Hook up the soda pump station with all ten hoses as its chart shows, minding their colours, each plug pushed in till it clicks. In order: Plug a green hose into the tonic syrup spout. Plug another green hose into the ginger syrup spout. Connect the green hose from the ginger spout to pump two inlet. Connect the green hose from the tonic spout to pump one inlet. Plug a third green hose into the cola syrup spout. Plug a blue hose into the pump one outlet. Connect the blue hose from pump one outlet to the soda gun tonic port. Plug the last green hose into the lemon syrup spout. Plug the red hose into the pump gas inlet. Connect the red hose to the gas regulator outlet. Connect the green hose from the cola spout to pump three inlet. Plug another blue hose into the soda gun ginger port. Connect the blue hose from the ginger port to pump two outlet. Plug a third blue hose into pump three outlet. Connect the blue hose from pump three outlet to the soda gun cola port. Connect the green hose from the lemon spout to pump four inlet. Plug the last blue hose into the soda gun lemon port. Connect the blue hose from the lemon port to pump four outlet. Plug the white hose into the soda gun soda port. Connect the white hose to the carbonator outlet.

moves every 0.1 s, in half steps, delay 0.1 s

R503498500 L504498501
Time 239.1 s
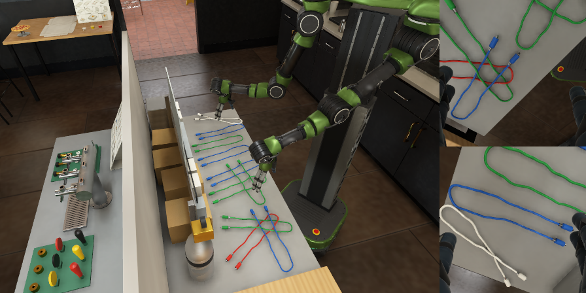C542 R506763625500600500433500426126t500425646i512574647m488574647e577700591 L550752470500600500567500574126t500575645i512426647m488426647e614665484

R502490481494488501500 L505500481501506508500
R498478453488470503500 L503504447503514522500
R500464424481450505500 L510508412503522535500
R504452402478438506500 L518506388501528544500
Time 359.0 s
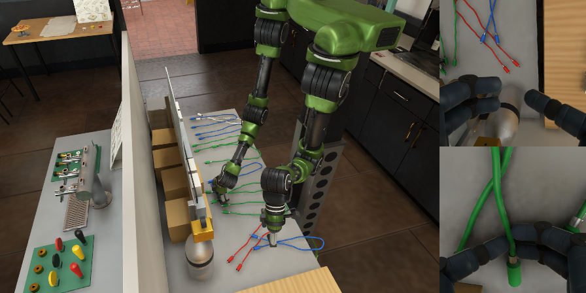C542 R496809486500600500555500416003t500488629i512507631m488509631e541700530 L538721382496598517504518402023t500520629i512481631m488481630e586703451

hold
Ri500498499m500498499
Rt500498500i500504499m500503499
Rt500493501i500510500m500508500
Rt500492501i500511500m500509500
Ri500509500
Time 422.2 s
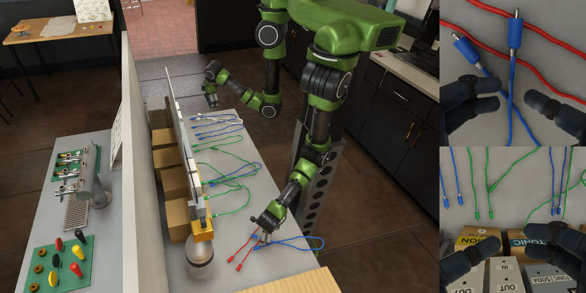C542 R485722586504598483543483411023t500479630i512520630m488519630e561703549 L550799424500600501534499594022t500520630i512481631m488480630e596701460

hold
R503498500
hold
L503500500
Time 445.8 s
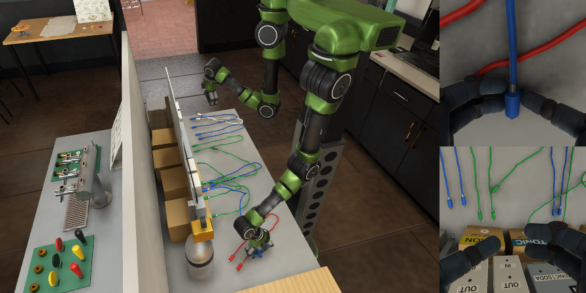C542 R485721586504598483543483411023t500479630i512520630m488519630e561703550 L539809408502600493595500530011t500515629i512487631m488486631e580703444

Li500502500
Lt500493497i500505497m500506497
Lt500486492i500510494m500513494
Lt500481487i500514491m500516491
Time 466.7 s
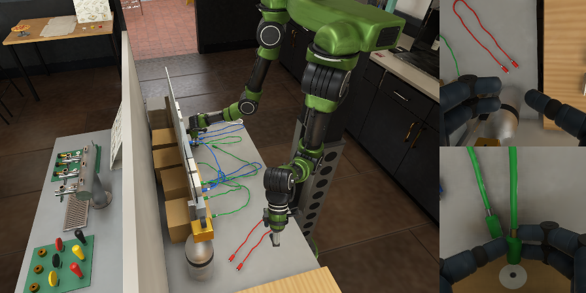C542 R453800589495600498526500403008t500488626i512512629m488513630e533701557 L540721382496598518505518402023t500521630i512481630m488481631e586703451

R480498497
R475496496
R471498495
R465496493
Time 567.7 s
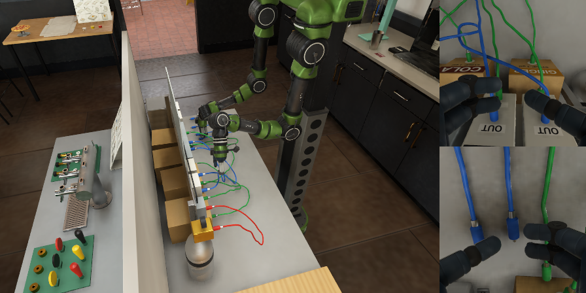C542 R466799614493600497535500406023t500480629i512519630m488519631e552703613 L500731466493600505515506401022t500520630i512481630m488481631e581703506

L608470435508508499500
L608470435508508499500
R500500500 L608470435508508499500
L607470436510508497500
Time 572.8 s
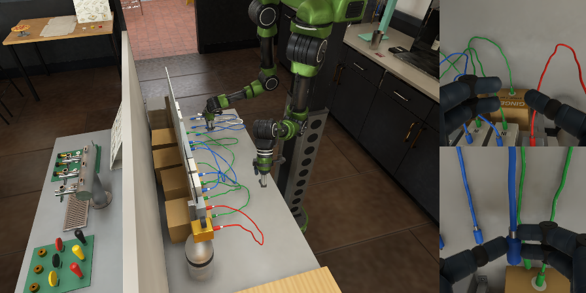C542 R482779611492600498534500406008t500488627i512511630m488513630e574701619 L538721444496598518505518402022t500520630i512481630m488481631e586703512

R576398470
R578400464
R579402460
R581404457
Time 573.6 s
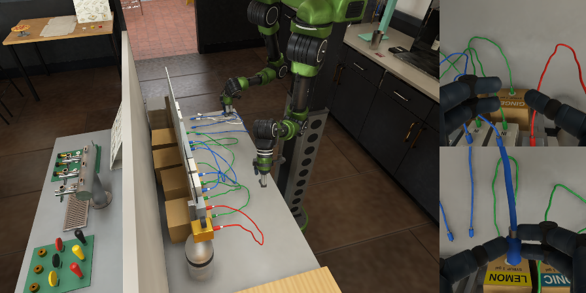C542 R509743597491600497535501406007t500488627i512511630m488513630e582694642 L538721444496598518505518402022t500520630i512481630m488481631e586703512

R467422432491484515500
R425440430495486514500
R404460434498492509500
R390484443502500501500
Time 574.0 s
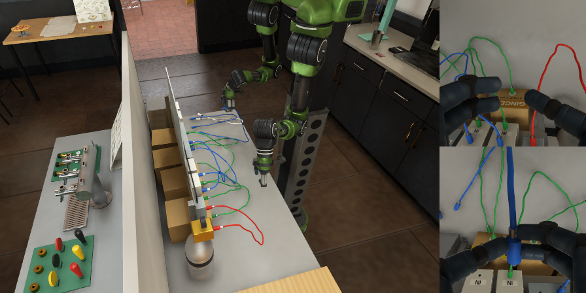C542 R502730585483598492543500410007t500488627i512511630m488513630e572699634 L538721444496598518505518402022t500520630i512481630m488481631e586703512

R384510454504506495500
R384536467504512488500
R387554476505516484500
R391566484505516484500
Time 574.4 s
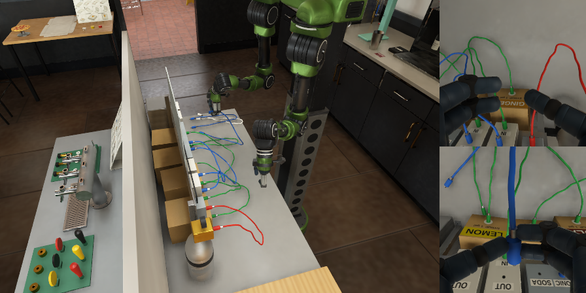C542 R482733576487599495539500408007t500488627i512511630m488513630e556703615 L538721444496598518505518402022t500520630i512481630m488481631e586703512

R396568488505514486500
R413554488
R430536489501504498500
R449520491
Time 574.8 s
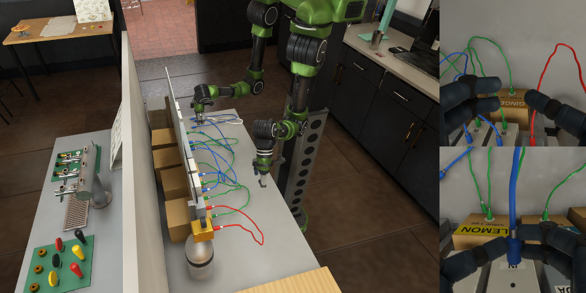C542 R464745573495600498532500405007t500488627i512511630m488513630e542702605 L538721444496598518505518402022t500520630i512481630m488481631e586703512

R463512492
R478506496
hold
hold
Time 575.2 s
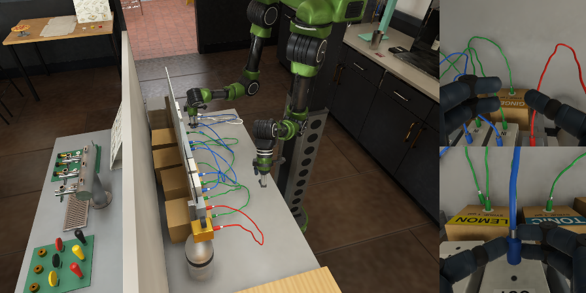C542 R457747572494600498531500405007t500488627i512511630m488513630e537702603 L538721444496598518505518402022t500520630i512481630m488481631e586703512

hold
hold
R491498498500502500500
R482498497
R478496496500502497500
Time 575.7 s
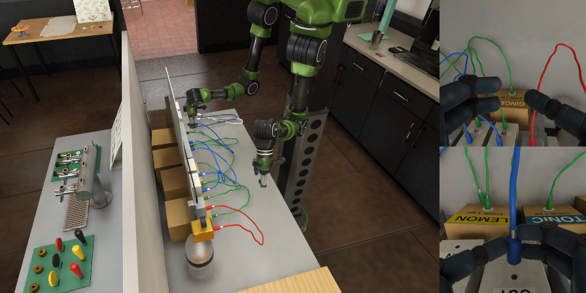C542 R456747572494600498531500405007t500488627i512511630m488513630e537702603 L538721444496598518505518402022t500520630i512481630m488481631e586703512

R481498495
R482498497
R482498497
R481496498
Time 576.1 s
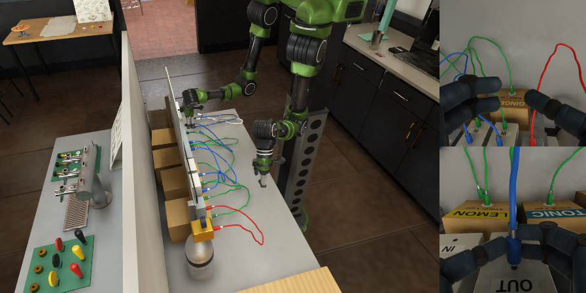C542 R452747570495600498530500405007t500488627i512511630m488513630e532700600 L538721444496598518505518402022t500520630i512481630m488481631e586703512

R478496496
R474496495
R469496494
R472496494
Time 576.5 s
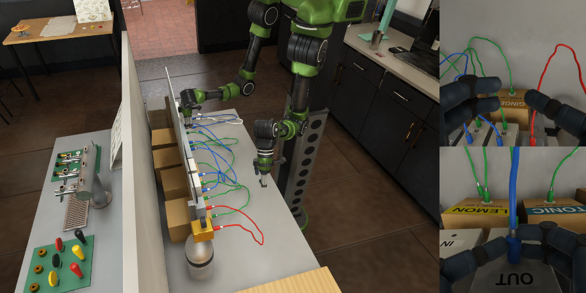C542 R450747570496600499530500405007t500488627i512511630m488513631e530699599 L538721444496598518505518402022t500520630i512481630m488481631e586703512

R478498496
hold
hold
R490496497
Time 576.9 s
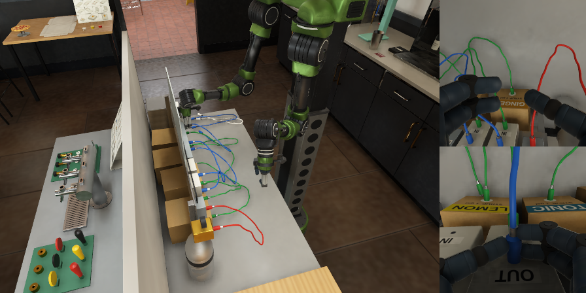C542 R449747570496600498530500405007t500488627i512512630m488513631e529699598 L539721444496598518505518402022t500520630i512481630m488481631e586703512

R497498500t500516490m500484491
R500498500t500511493i500491494m500489493
Rt500500499i500500498m500498497
Rt500493502i500507500m500505499
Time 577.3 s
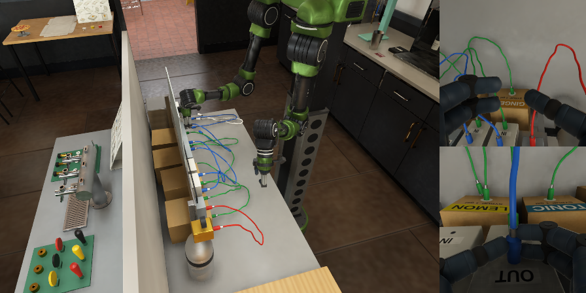C542 R449747570495600498530500405008t500488627i512512630m488513631e531700599 L538721444496598518505518402022t500520630i512481630m488481631e586703512

Rt500492503i500508500m500506500
Rt500492503i500508501m500506501
Rt500496502i500504501m500503501
Rt500499500i500501500
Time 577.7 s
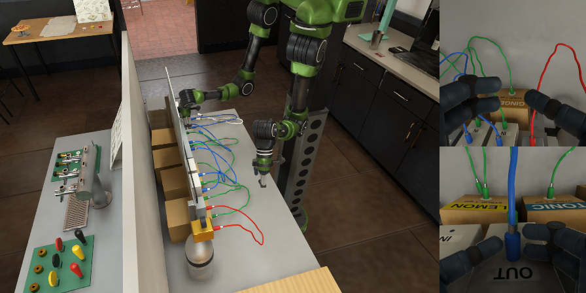C542 R449747569495600498530500405023t500479630i512520630m488519630e530700599 L538721444496598518505518402022t500520630i512481630m488481631e586703512

Ri500499500
Rm500499500
hold
hold
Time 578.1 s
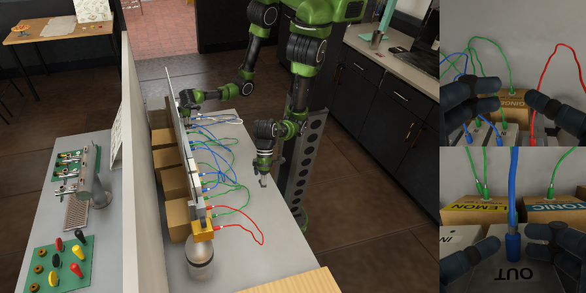C542 R449747570495600498530500405023t500479629i512519630m488519631e530700599 L538721444496598518505518402022t500520630i512481630m488481631e586703512

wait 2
R502496501
R502482501
R503464502
R528448509
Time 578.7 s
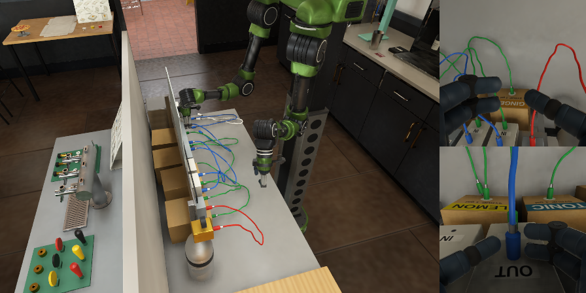C542 R449745570495600498530500405023t500479629i512519631m488519631e530700599 L538721444496598518505518402022t500520630i512481630m488481631e586703512

R556444523499502502500
R569454555498514509500
R560466586497530518500
R543478611496542522500
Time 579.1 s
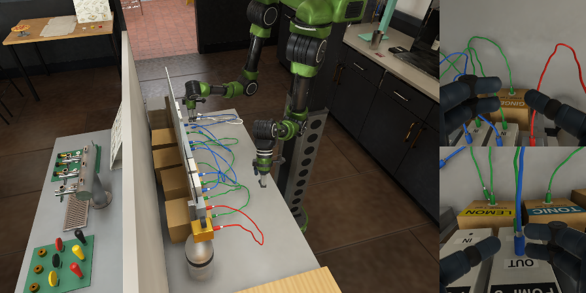C542 R458736578490599497523500403023t500479629i512519631m488519631e540702605 L538721444496598518505518402022t500520630i512481630m488481631e586703512

R530486622496550522500
R522490625496554522500
R519490626496556522500
R518490625496556522500
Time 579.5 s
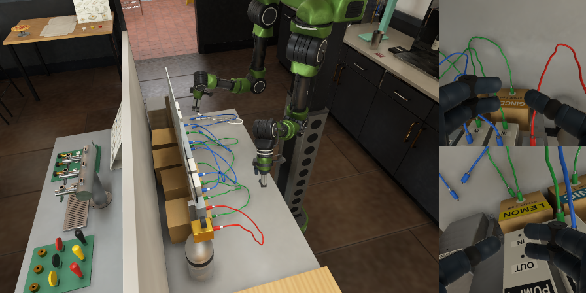C542 R462733600476597499491497400023t500479629i512519631m488519631e552703612 L538721444496598518505518402022t500520630i512481630m488481631e586703512

R519492623497558520500
R520502619495562519500
R518520607492562517500
R512558580490552503500
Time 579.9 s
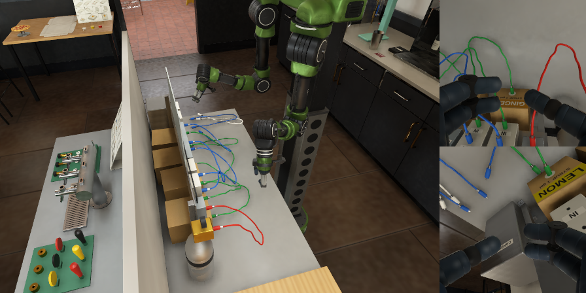C542 R465734621465593506456489411023t500479629i512519631m488519631e559703614 L538721444496598518505518402022t500520630i512481630m488481631e586703512

R505592552490538487500
R500614526490528477500
R498622509491524473500
R499624502492522471500
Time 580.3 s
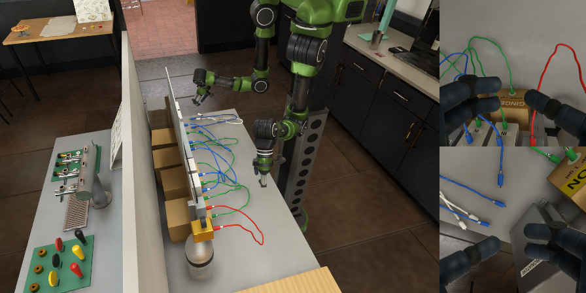C542 R465752628477597507437490423023t500479629i512519631m488519631e553703613 L538721444496598518505518402022t500520630i512481630m488481631e586703512

R500624500493522470500
R500622500497518475500
R502622501498512483500
R502624501
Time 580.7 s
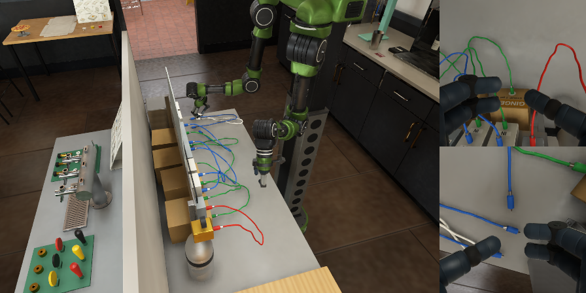C542 R465775628493600506428499431023t500479629i512519631m488519631e541703613 L538721444496598518505518402022t500520630i512481630m488481631e586703512

R503622500
R503608500
R503588500
R503554500
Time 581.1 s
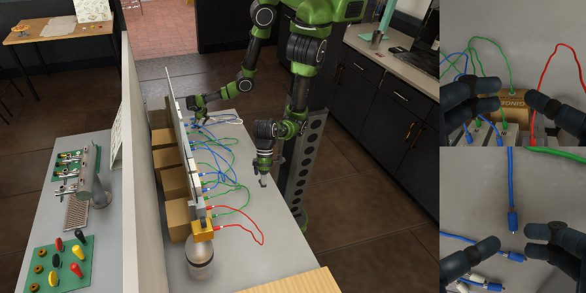C542 R465796628495600506427500431023t500479629i512519631m488519631e532701613 L538721444496598518505518402022t500520630i512481630m488481631e586703512

hold
R503506500
R502500501500500500500
hold
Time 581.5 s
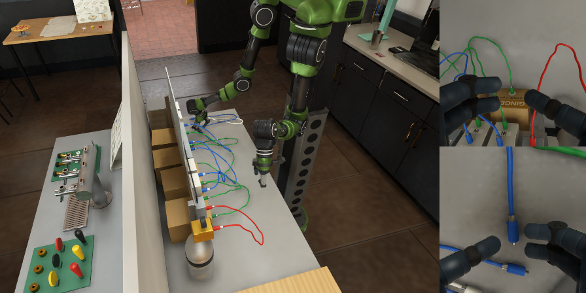C542 R465799628494600505427500431023t500479629i512519631m488519631e531701613 L538721444496598518505518402022t500520630i512481630m488481631e586703512

hold
R499516502500502500500
R496534505
R496542505500504500500
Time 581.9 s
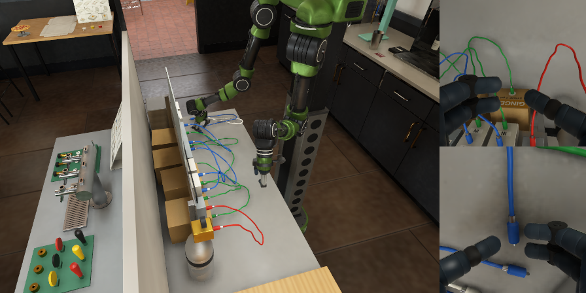C542 R465802628495600506427500432023t500479629i512519631m488519631e528700613 L538721444496598518505518402022t500520630i512481630m488481631e586703512

R499540504
R500534503
R502526501
R503516500
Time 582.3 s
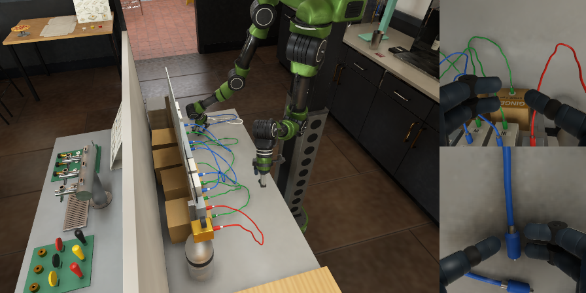C542 R464808629495600506426500433023t500479629i512519631m488519631e522698613 L538721444496598518505518402022t500520630i512481630m488481631e586703512

hold
Rt500500501
Rt500503501i500496500m500496500
Rt500504501i500495500m500495500
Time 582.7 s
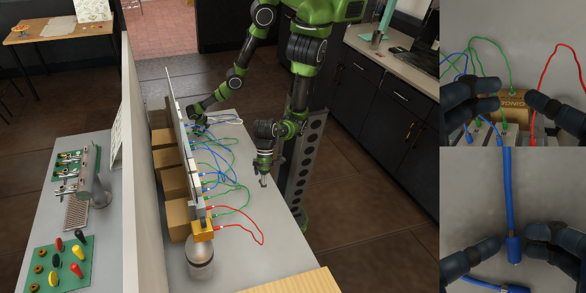C542 R464809629495600506426500433021t500480629i512519630m488518631e520697613 L538721444496598518505518402022t500520630i512481630m488481631e586703512

Rt500504501i500495500m500495500
Rt500504501i500495500m500495500
Rt500504501i500495500m500495500
Rt500499501i500495500m500500499
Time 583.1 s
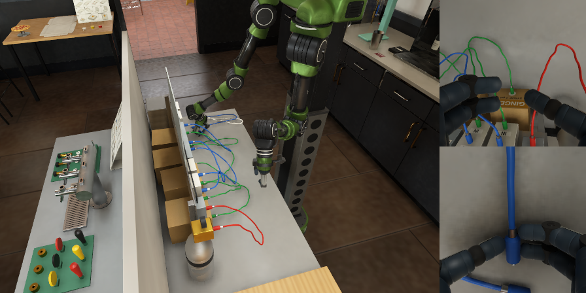C542 R465809629495600506426500433011t500485629i512513631m488513631e520697613 L538721444496598518505518402022t500520630i512481630m488481631e586703512

Rt500499500i500500499m500499499
Rt500507496i500495497m500493496
Rt500514491i500491494m500487493
Rt500519487i500487492m500484491
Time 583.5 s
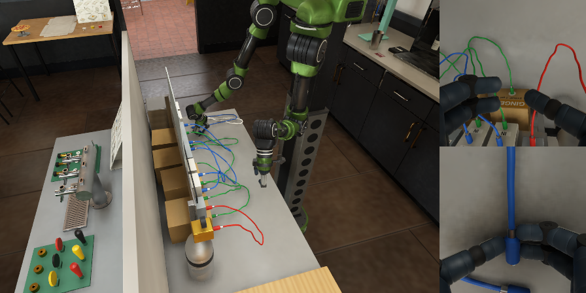C542 R464809629495600506426500433009t500486628i512511630m488512630e520697613 L538721444496598518505518402022t500520630i512481630m488481631e586703512

Rt500517488i500487492
Rt500516489i500487493
hold
hold
R502500501
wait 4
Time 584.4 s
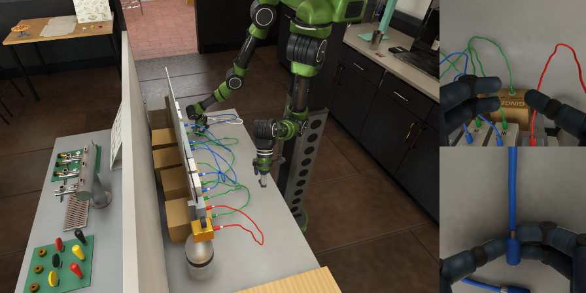C542 R464809629495600506426500433008t500487627i512511629m488512630e520697613 L538721444496598518505518402022t500520630i512481630m488481631e586703512

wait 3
R502490501
R502478501
R501462498500498500500
R502448497500496500500
R505418491499490502500
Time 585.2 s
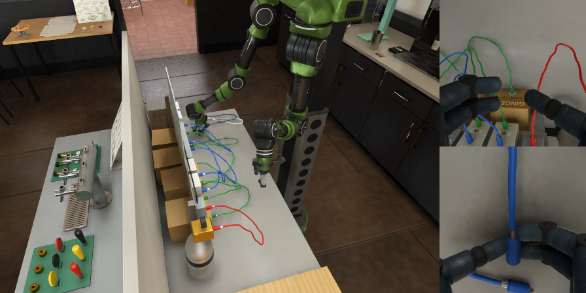C542 R464805629495600506426500432008t500487627i512511629m488512630e526699613 L538721444496598518505518402022t500520630i512481630m488481631e586703512

R505390486499484502500
R508372483499480502500
R509366482499478502500
R507364480499478502500
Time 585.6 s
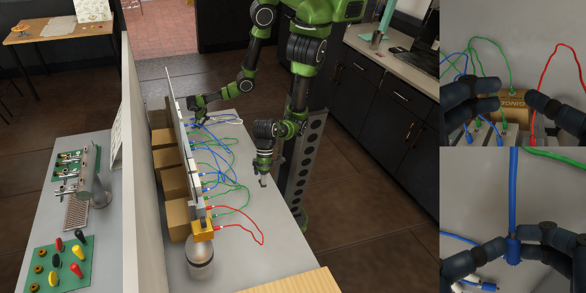C542 R465789627494600505432499427008t500487627i512511629m488512630e537702613 L538721444496598518505518402022t500520630i512481630m488481631e586703512

R506364482498478503500
R506366482497474508500
R509366482500468513500
R510366477502464517500
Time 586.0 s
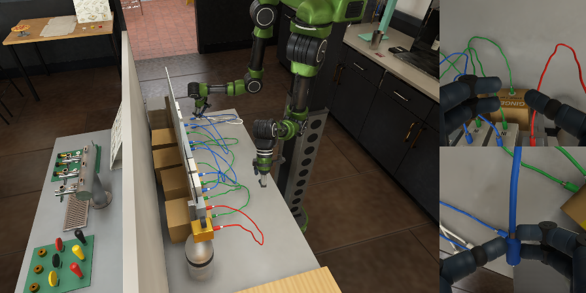C542 R466764623491600502443496418008t500487627i512511629m488512630e547703613 L538721444496598518505518402022t500520630i512481630m488481631e586703512

R512368471504460521500
R514380453504458521500
R515398428504456521500
R518428401501458518500
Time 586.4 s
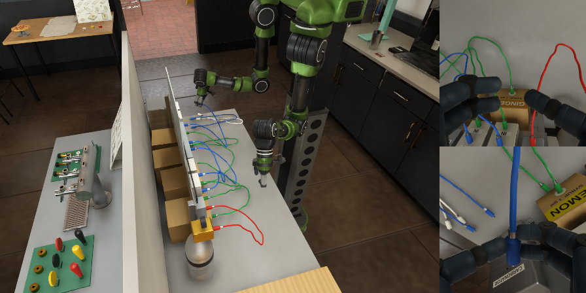C542 R468739616477597500468492406008t500487627i512511629m488512630e558703614 L538721444496598518505518402022t500520630i512481630m488481631e586703512

R521456385497462518500
R522480373492466514500
R523492369490470513500
R524498367488470509500
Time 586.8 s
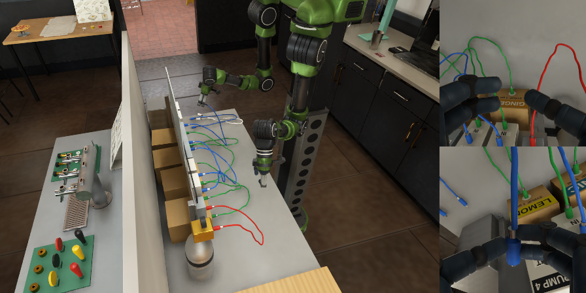C542 R471731596468594492491489401008t500487627i512511629m488512630e562703617 L538721444496598518505518402022t500520630i512481630m488481631e586703512

R523500369487472507500
R521500367486472505500
R522500366486472505500
R522500366488474503500
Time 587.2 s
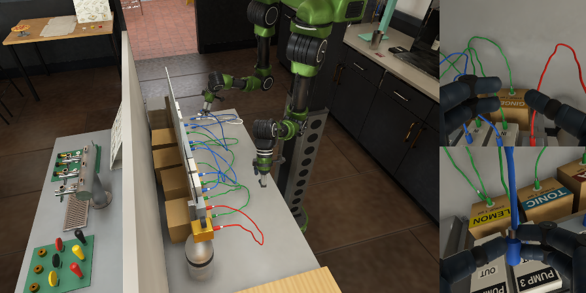C542 R476731572466592480509482402008t500487627i512511629m488512630e558703617 L538721444496598518505518402022t500520630i512481630m488481631e586703512

R522500366489474501500
R522500366488476499500
R521500365488476499500
R521500365490478497500
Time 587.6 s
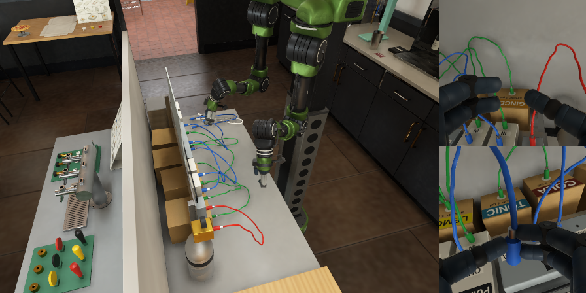C542 R480731548469590470523477406008t500487627i512511629m488512630e551703611 L538721444496598518505518402022t500520630i512481630m488481631e586703512

R520500366492478497500
R521498367495480494500
R521500367496480492500
R517510369501484488500
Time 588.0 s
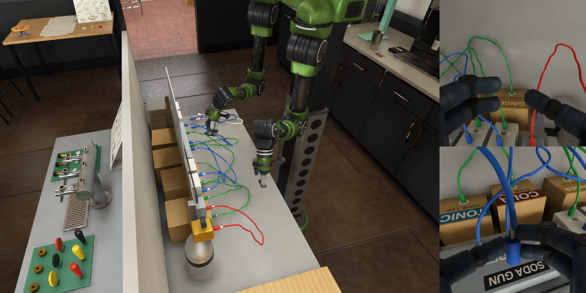C542 R484731523476590463535473410008t500487627i512511629m488512630e544702597 L538721444496598518505518402022t500520630i512481630m488481631e586703512

R512526376507486485500
R501556397520494477500
R488582420529500472500
R472580448532506474500
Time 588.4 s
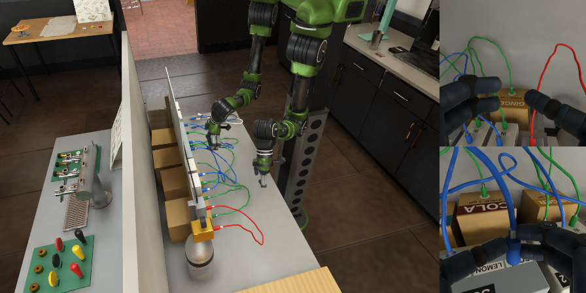C542 R486738502488595469538476411008t500487627i512511629m488512630e535694577 L538721444496598518505518402022t500520630i512481630m488481631e586703512

R459560468526508480500
R455534483517506488500
R460518492
R476506499
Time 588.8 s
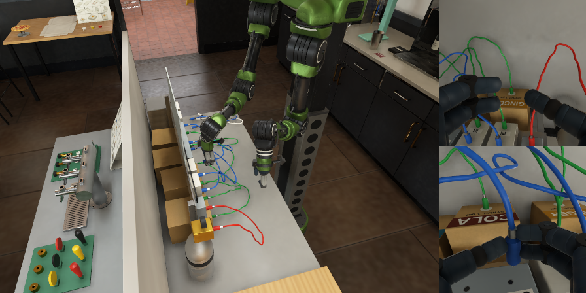C542 R479749496499599485532486406008t500487627i512511629m488512630e526684563 L538721444496598518505518402022t500520630i512481630m488481631e586703513

hold
R499498502
hold
hold
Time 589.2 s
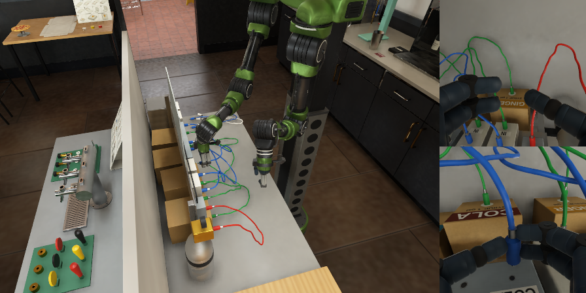C542 R477750495499599485532486406008t500487627i512511629m488512630e525684562 L538721444496598518505518402022t500520630i512481630m488481631e586703513

R490500500500502500500
R480500500
R477498500
R480498500
